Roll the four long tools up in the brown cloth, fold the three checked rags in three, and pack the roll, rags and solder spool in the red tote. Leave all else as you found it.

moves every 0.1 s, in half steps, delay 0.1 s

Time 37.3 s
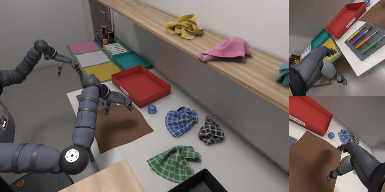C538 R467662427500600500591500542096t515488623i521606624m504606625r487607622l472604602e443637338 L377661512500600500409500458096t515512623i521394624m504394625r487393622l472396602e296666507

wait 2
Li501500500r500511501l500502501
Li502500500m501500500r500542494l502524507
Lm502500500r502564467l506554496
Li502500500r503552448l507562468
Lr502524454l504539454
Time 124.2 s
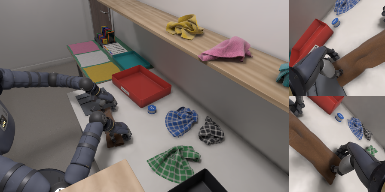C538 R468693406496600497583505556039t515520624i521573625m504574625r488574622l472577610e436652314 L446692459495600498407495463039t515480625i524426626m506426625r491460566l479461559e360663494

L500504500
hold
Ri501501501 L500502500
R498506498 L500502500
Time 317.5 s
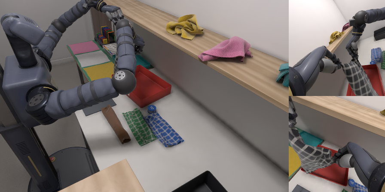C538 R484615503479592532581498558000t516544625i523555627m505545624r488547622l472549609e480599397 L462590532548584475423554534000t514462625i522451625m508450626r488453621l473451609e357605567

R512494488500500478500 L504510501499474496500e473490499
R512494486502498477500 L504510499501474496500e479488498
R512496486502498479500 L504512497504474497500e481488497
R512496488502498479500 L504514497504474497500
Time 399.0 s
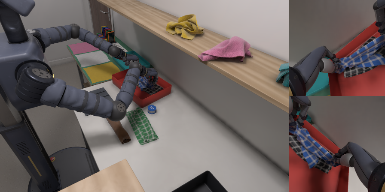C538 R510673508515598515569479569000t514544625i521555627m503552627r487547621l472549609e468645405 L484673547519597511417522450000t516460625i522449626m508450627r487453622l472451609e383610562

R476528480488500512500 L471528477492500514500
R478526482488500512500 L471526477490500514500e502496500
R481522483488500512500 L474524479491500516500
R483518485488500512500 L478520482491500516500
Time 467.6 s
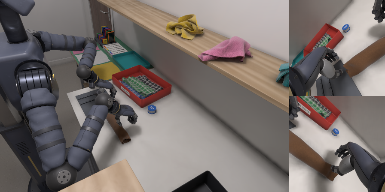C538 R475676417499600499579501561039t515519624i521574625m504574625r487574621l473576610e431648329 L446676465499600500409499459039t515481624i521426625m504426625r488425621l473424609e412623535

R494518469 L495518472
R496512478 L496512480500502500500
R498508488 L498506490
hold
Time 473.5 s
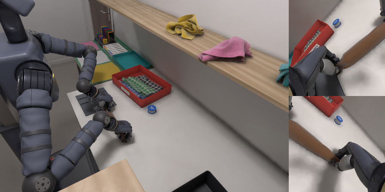C538 R473693409499600499581501558003t515534625i521552626m503552625r488548622l473549609e417648323 L445692458499600500408499461005t516469626i521448626m504449626r487453622l473451609e412633528

Ri498479490
hold
R502506500i498478489 Lt504459479m498512494
hold
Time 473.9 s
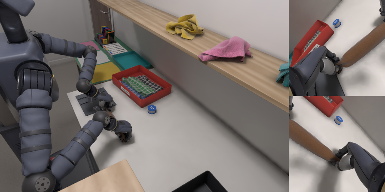C538 R473693409499600499581502558002t515535625i521552626m506552625r488548622l473549609e417648323 L445692458499600500408499461003t517466625i522447626m507449626r487452622l473451609e412633528

hold
Lt503459479i497524489
Lm504512494
hold
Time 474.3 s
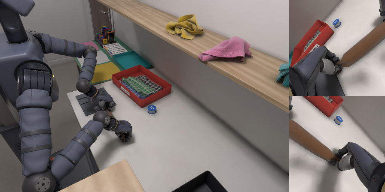C538 R473693409499600499581502558002t515535625i522552626m506552625r488548622l473549609e417648324 L445692458499600500408499461001t517465625i521447627m501450626r487452622l473451609e412633528

R500504498 L500504502500500502500i498525488
hold
R500506500m499488494
L498506502
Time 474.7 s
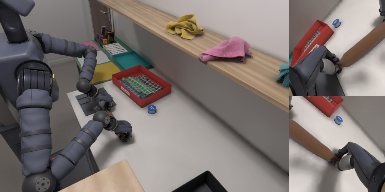C538 R473693409499600499581502558002t515535625i522552626m506552626r488548622l473549609e417648323 L445692458499600499408499461001t517465625i521447626m501450626r487452622l473451609e412633528

hold
Rt505541479
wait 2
R502500498 L498500502
R502492498 L500494502
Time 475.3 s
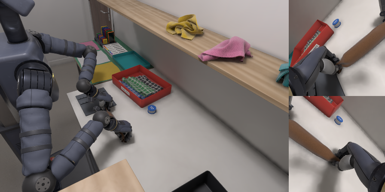C538 R473693409499600499581502558002t515535625i522552626m502552625r488548622l473549609e417648324 L445692458499600499408499461001t517465625i521447626m501450626r487452622l473451609e412633528

R502484500500498500500 L500484502
R502476500 L500476502
R502468500 L500470502502500498500
R502462502502498500500 L503464504
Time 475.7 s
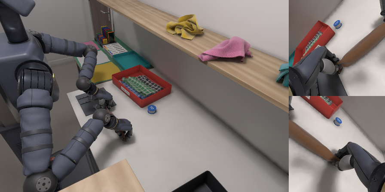C538 R473689409499600499581502559002t515535625i522552626m502552626r488548622l473549609e419646323 L445688458498600500408499461001t517465625i521447626m501450626r487452622l473451609e413632529

R505460503502498498500 L505460503e509476504
R507458503502498498500 L505458503502498498500
R509456504504498497500 L507456505501500496500
R511456506503500495500 L510458508501500496500
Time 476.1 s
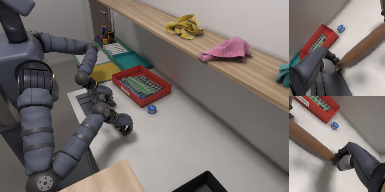C538 R475680410500600500580500560002t515535625i522552626m502552626r488548622l473549609e422643322 L446679459500600501408501461001t517465625i521447626m501450626r487452622l473451609e415628529

R514460510503500495500 L512460512503500495500
R516462511503500495500 L515462514503500493500
R521464512503500495500 L521464514
R521466514503500495500 L521468514501500496500e502472512
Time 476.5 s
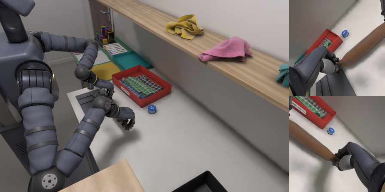C538 R478671412504600503580495560002t515535625i522552626m502552626r488548622l473549609e427642322 L450670461505600502408505461001t517465625i521447627m501450626r487452622l473451609e415623531

R521468516504500497500 L521470516503500495500
R521472516504500497500 L519472517503500495500
R519478513 L519478515501500496500
R516482511502500498500 L514482512
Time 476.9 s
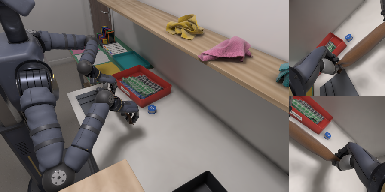C538 R483664416506600505580492560002t515535625i522552626m502552626r488548622l473549609e434642325 L455664465508600504408509461001t517464625i521447627m501450626r487452622l473451609e416618533

R512486508 L512486508500500498500m504513493
R507490507502500498500 L507492507
R505496503 L503496504
hold
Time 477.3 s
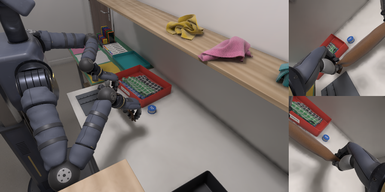C538 R485662417508600506580490560002t515535625i522552626m502552626r488548622l473549609e437642327 L457662467509600504408510461001t517464625i521447627m501450626r487452622l473451609e415616535

hold
L500500500
hold
hold
hold
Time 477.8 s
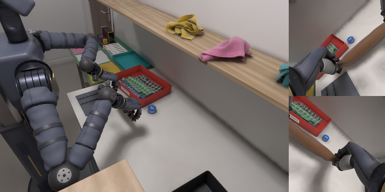C538 R485662417508600506580490560002t515535625i522552626m502552626r488548622l473549609e437642327 L457662467509600504408510461001t517464625i521447627m501450626r487452622l473451609e415616535

hold
R503494506 L503494506502498498500
R508490513502498498500 L507490513
R514486520 L512486520502498498500
R517482525502498498500 L515482524501498496500
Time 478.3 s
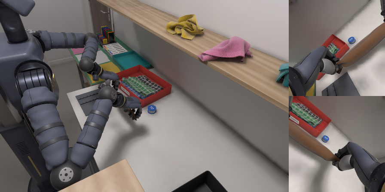C538 R486661419509599507579489560002t515535625i522552626m502552626r488548622l473549609e439642329 L458661468510599505409511461001t517464625i521447627m501450626r487452622l473451609e415615535

R518476533503498495500 L518478531503498493500
R522474541505498493500 L520474539503498493500e483474530
R524476550505498493500 L521474547503498493500
R525480556505498495500 L520480553504498491500
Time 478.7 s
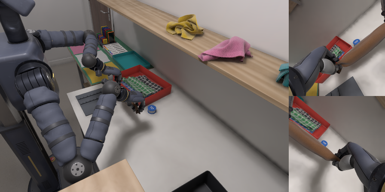C538 R491656426512599509578485561002t515535625i522552626m502552626r488548622l473549609e446645336 L462656475514599506410515460001t517464625i521447627m501450626r487452622l473451609e412611540

R523486559505498495500 L517486558503496493500
R520490561503496495500 L515490560501496496500
R516494564504496497500 L511494561501496496500
R512496565504496497500 L508496562e460490534
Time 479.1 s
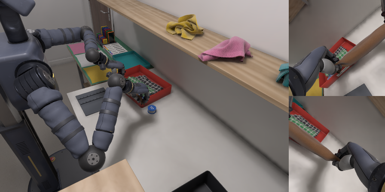C538 R496653439515598512576481562002t515535625i522552626m502552626r488548622l473549609e454650350 L466653487518598509412520458001t517464625i521446627m501450626r487452622l473451609e405609548

R510496565 L504496562502498498500e458486534
R508496564502498498500 L502496563502496498500e457488532
R508498564502496498500 L502498563502496498500
R508498566502496498500 L504496562502496498500
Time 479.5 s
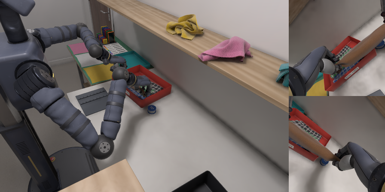C538 R499652454516598514574479563002t515535625i522552626m502552626r488548622l473549609e459653364 L468652501520598510413522456001t517464625i521446627m501450626r487452622l473451609e396606556

R508498566502498498500 L504496562
R508498566504498497500 L504498562502498498500
R510498565504496497500 L504500562501496496500
R514498563 L506500562500496498500e463492517
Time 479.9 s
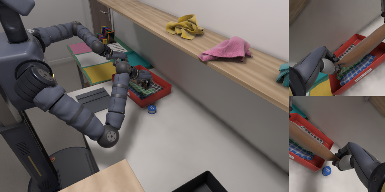C538 R501652469517597515572477565002t515535625i522552626m502552626r488548622l473549609e462653378 L469651515521597512414524455001t517464625i521446627m501450626r487452622l473451609e386606561

R516500562500496500500 L509500561500496500500e468490514
R518502564 L511502561498496502500e472494511
R518506564498498502500 L513506561498496502500e474496511
R518510562498496502500 L513510561e477500508
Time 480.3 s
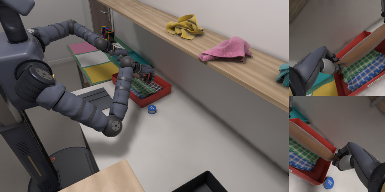C538 R504652483517597516571477567002t515535625i522552626m502552626r488548622l473549609e465651391 L471652529520597512415523452001t517464625i521446627m501450626r487452622l473451609e378604565

R521514559498496502500 L515516556498496502500e487502505
R522522553496496503500 L515526548497496507500
R517538537495498505500 L515536534495498507500
R512548520495500507500 L512544518495500507500
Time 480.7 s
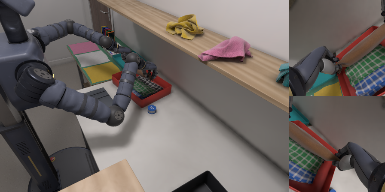C538 R508656496514598513569481569002t515535625i522552626m502552626r488548622l473549609e466648403 L474656541517598511416520449001t517464625i521446627m501450626r487452622l473451609e376605566

R508546509495500507500 L506544509497500507500
R503538504497500505500 L503536504497500505500
R500530502496500503500 L500526502
R500522500 L500518502498498502500
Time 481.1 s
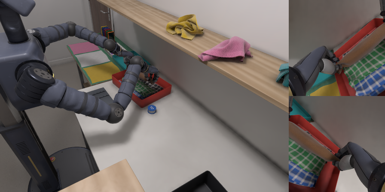C538 R510665500509599510570487570002t515535625i522552626m502552626r488548622l473549609e465649406 L475665544512599507415514449001t517464625i521447627m501450626r487452622l473451609e377608565

L500510500
R502502498
hold
hold
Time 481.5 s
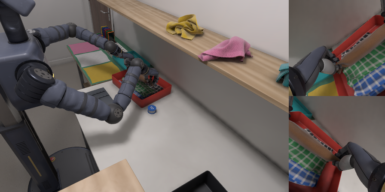C538 R510668500509599509570488570002t515535625i522552626m502552626r488548622l473549609e464650406 L475668544511599507415513448001t517464625i521447627m501450626r487452622l473451609e378609564

hold
hold
hold
R500498500
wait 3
R500502498 L500504500
R500508498498500502500 L500508500498500502500
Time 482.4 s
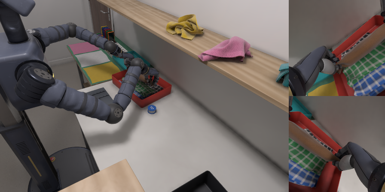C538 R510668500509599509570488570002t515535625i522552626m502552626r488548622l473549609e464650406 L475668544511599507415513448001t517464625i521447627m501450626r487452622l473451609e378609564

R500516500497500505500 L500514500
R498518500497500505500 L500518500499500504500e507502497
R498522500496500503500 L498524498497500507500e509500496
R498524498495500505500 L498524498495500507500
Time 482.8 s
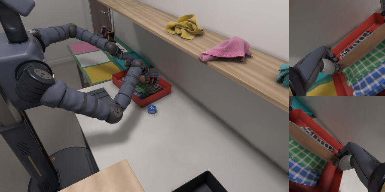C538 R510671500506600507570491570002t515535625i522552626m502552626r488548622l473549609e464650407 L475671544509599506415510448001t517464625i521447627m501450626r487452622l473451609e378610564

R496524499495500505500 L498524498495500507500
R496524499495500505500 L498524498495502507500
R495522497493500505500 L495522497495502507500
R493520495493500507500 L495520493495500507500
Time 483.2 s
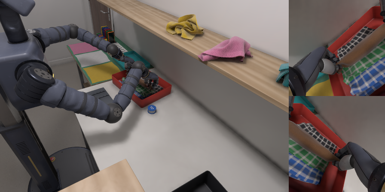C538 R509677499503600503571496571002t515535625i522552626m502552626r488548622l473549609e463650408 L475677544503600502414504449001t517464625i521447627m501450626r487452622l473451609e380611563

R491516494493500507500 L492518491495500507500
R490516492493498507500 L491516494496500509500
R493514495493498505500 L493514495496500509500
R495512497493500505500 L497512496495500507500
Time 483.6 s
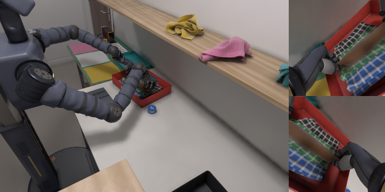C538 R507681498497600497570504571002t515535625i522552626m502552626r488548622l473549609e462650409 L473681542497600498414497449001t517465625i521447626m501450626r487453622l473451609e381613562

R498510500493500507500 L500512498495498507500
R500510500493500507500 L500510500496500509500
R502508502495500507500 L502508502496500509500
R502508502495500505500 L502506502495500507500
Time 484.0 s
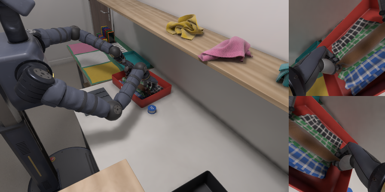C538 R507684498493599492570511571002t515535625i522552626m502552626r488548622l473549609e463649411 L473684541491599495415490449001t517465625i521447626m501450626r487453622l473451609e383613562

R502506502495500505500 L502506502497500505500
R502504502497500505500 L502504500497500505500
R502502502498500502500 L502502500
R500502500498500502500 L502500500498500502500
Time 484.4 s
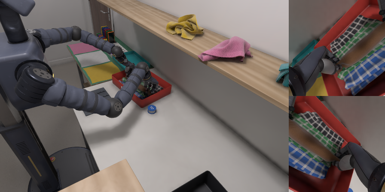C538 R507685498489599489569516570002t515535625i522552626m502552626r488548622l473549609e463647414 L473686542486599492415484449001t517465625i521447626m501450626r487453622l473451609e385614561

R500500500498500500500 L500500500
hold
hold
hold
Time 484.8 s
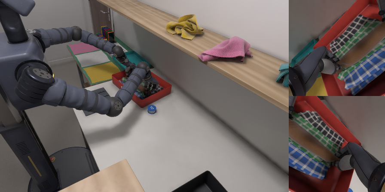C538 R507686498488599488569517570002t515535625i522552626m502552626r488548622l473549609e463647415 L473686542485599491415483449001t517465625i521447626m501450626r487453622l473451609e385614560

Rt505540480i497478490r500499500 L500500500
Rt503528487i498488494m502496496r499505501l498506501 Lt502471487i499515493m503505496r500495500l498494502
Rt500504497i499509500m501510499r499514501l498517502 Lt499496497i500496499m502490499r499482502l498484502
Rt500486500i500519500m501517500r499523500l499523501 Lt498514500i500483500m501479501r500476500l499478501
Rt500482500i500518500m502515500r500517500l501519500 Lt498517500i499482500m501483500
